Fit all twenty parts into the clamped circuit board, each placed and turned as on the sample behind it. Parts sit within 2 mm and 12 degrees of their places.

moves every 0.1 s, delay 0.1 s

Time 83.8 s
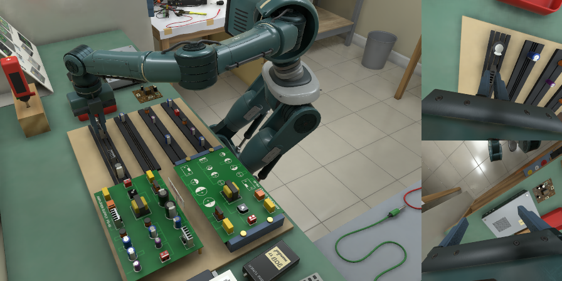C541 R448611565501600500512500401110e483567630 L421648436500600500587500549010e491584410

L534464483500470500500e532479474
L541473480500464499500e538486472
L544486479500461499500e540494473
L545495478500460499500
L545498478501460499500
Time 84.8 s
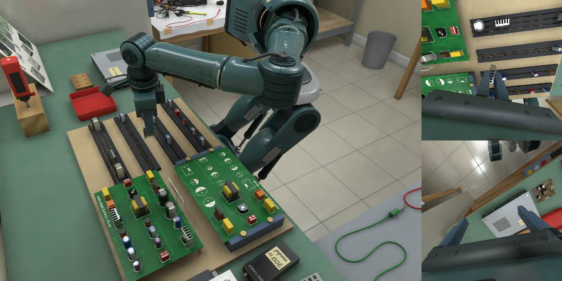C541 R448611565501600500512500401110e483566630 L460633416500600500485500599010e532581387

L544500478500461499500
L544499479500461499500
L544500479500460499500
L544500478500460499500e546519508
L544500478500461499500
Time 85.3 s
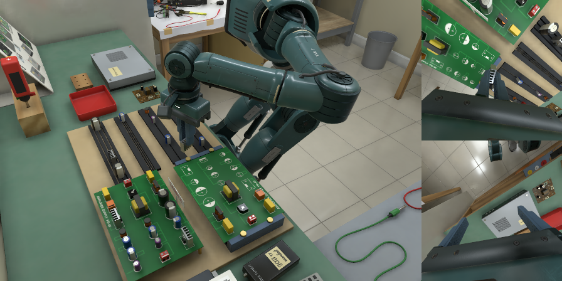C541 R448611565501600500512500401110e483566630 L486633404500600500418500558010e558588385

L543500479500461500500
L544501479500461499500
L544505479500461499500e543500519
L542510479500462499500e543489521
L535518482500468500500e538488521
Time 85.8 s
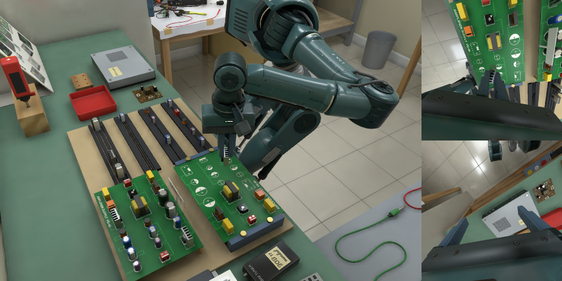C541 R448611565501600500512500401110e483567630 L510634392500600500401500489010e583596393

L526524487500477500500e526497517
L515520493500487500500e513501510
L505512497500494500500
L501505499
L500502499
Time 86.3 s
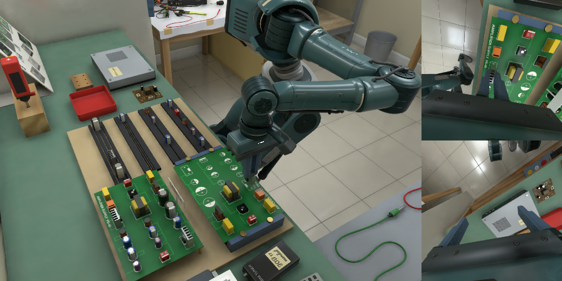C541 R448611565501600500512500401110e483567630 L522643386501600500412501453010e595593400

hold
hold
hold
L500502501
L499503501
L499504502
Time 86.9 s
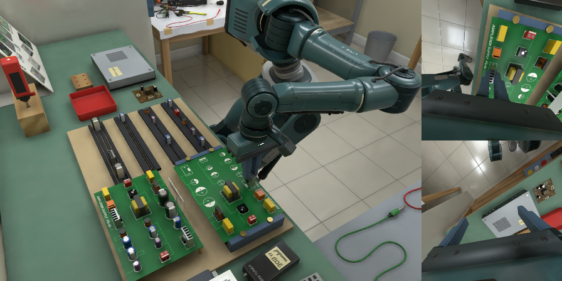C541 R448611565501600500512500401110e483567630 L522644386501600500412501453010e595593400

L500504502
L500505501
L500506501
L500507501
hold
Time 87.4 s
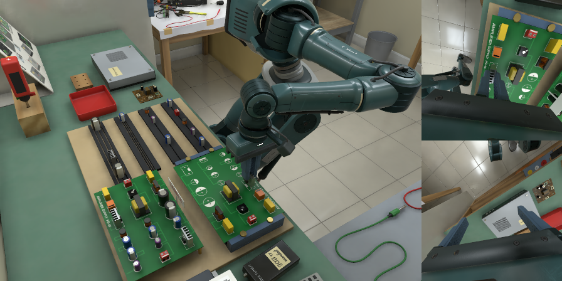C541 R448611565501600500512500401110e483567630 L522645387501600499412500453010e595593400

hold
L501504499500501500500
L501501499
L501501498
hold
hold
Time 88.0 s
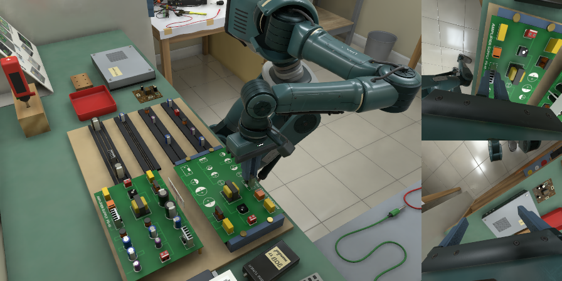C541 R448611565501600500512500401110e483567630 L522645386501600499411500454010e595593400

L501500500
hold
hold
L500501501
L499501501
L499502500
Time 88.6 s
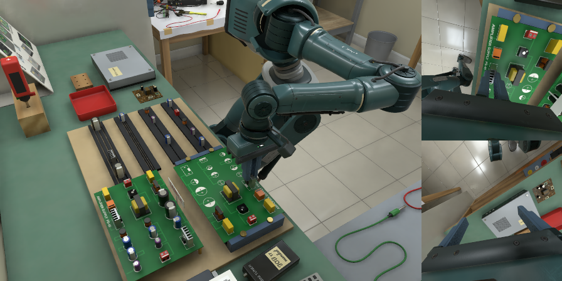C541 R448611565501600500512500401110e483567630 L522645386500600499411500454010e595593401

L500502500
hold
L500500500
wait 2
L500501500
L500502500500500500510
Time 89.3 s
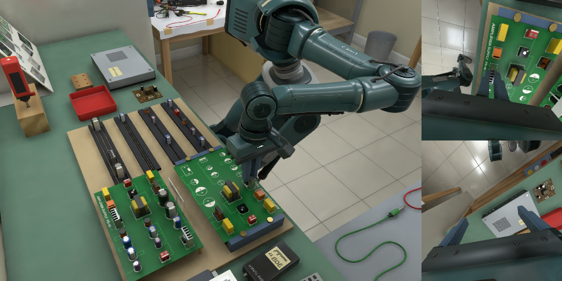C541 R448611565501600500512500401110e483567630 L522646387501600499411500454010e595593400

L500502500
hold
hold
L500498500
L500489500
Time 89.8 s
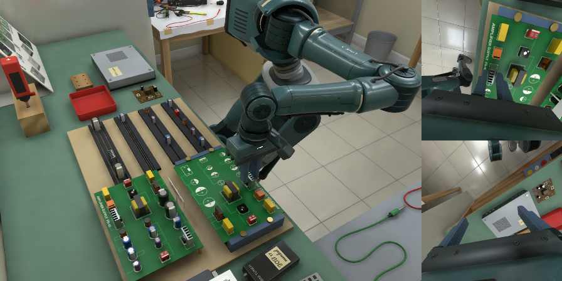C541 R448611565501600500512500401110e483567630 L522647387501600499411500454020e595593400

L498478500500500500518
L490469502e489502492
L479468504
L461479506
L448492509
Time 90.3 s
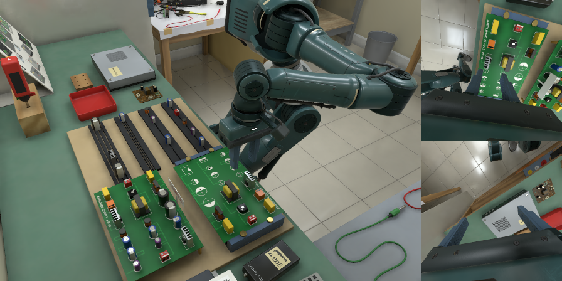C541 R448611565501600500512500401110e483566630 L516634388500600499411500454038e590593397

L439499511
L436500511
L435500511
L435500511500499500500
L435501511
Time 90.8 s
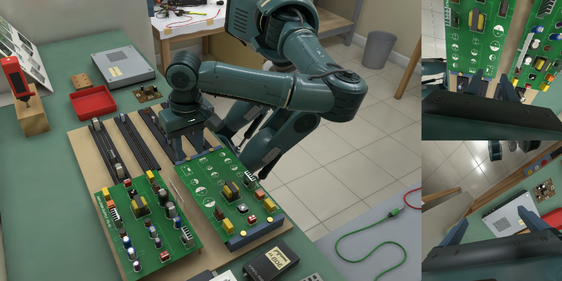C541 R448611565501600500512500401110e483566630 L483633393501600499411501454038e559587385

L435503511
Re500501500 L436512511500500501500e439496509
L438521510
L447526508500500501500
L460528506
